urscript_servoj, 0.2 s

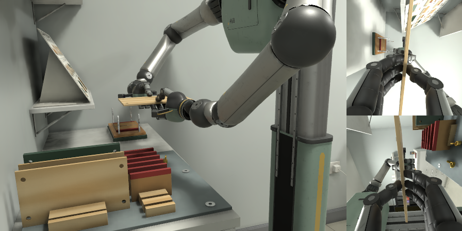R joints 55 70 -102 99 4 62 -133, 409 -174 1072, -3 100 -2, 2 -2 -100, 0, tips 0 -12 144, 23 6 146, 0 6 146, -23 6 146. L joints 56 47 -118 114 33 13 -132, 401 -51 1072, 28 -96 0, 1 0 100, 0, tips 0 10 145, 23 -8 146, 0 -8 147, -23 -8 146. Torso joints 893. Base. Camera 640 908 1236, -28 -94 -21, -96 29 -3
servoj([0.9596, 1.2190, -1.7770, 1.7283, 0.0746, 1.0756, -2.3285]) # right
rq_move(254) # right
set_thumb([0.000, -0.012, 0.144]) # right
set_index([0.023, 0.006, 0.146]) # right
set_middle([0.000, 0.006, 0.146]) # right
set_ring([-0.023, 0.006, 0.146]) # right
servoj([0.9785, 0.8140, -2.0581, 1.9933, 0.5685, 0.2272, -2.3030]) # left
rq_move(255) # left
set_thumb([0.000, 0.010, 0.145]) # left
set_index([0.023, -0.008, 0.146]) # left
set_middle([0.000, -0.008, 0.147]) # left
set_ring([-0.023, -0.008, 0.146]) # left
set_torso([0.893])
set_base([0.000, 0.000, 0.0000])

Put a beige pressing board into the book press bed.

servoj([0.9583, 1.2190, -1.7764, 1.7271, 0.0763, 1.0777, -2.3275]) # right
rq_move(255) # right
set_thumb([0.000, 0.011, 0.132]) # right
set_index([0.023, -0.006, 0.140]) # right
set_middle([0.000, -0.006, 0.141]) # right
set_ring([-0.023, -0.007, 0.140]) # right
servoj([0.9756, 0.8149, -2.0586, 1.9912, 0.5710, 0.2317, -2.3031]) # left
set_thumb([0.000, 0.003, 0.142]) # left
set_index([0.023, -0.004, 0.145]) # left
set_middle([0.000, -0.003, 0.145]) # left
set_ring([-0.023, -0.004, 0.145]) # left
set_base([0.000, 0.000, 0.0001])
